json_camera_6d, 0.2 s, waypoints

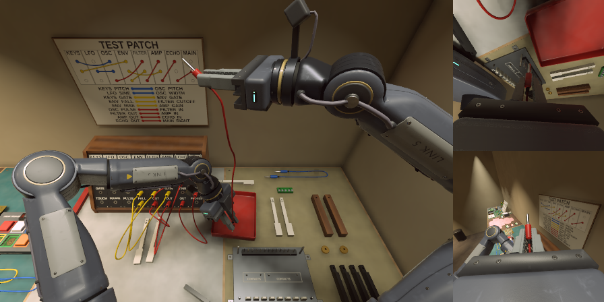R -33 -129 360, -90 -19 40, 43 -61 67, 12. L 19 229 649, 46 81 37, 50 -58 64, 16. Base. Head 0 42. Camera 746, 0 -74 -67
{"right": {"position": [-0.033, -0.129, 0.360], "rotation": [-0.117, -0.773, -0.624, 0.429, -0.606, 0.670], "gripper": 0.012}, "left": {"position": [0.019, 0.229, 0.649], "rotation": [-0.733, 0.106, 0.672, 0.503, -0.581, 0.640], "gripper": 0.016}, "base": [0.000, 0.000, 0.000], "head": [-0.002, 0.733]}

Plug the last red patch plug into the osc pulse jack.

{"right": {"position": [-0.033, -0.129, 0.359], "rotation": [-0.117, -0.773, -0.624, 0.431, -0.605, 0.669], "gripper": 0.000}, "left": {"position": [0.019, 0.229, 0.649], "rotation": [-0.733, 0.106, 0.672, 0.503, -0.581, 0.640], "gripper": 0.000}, "base": [0.000, 0.000, 0.000], "head": [-0.004, 0.733]}
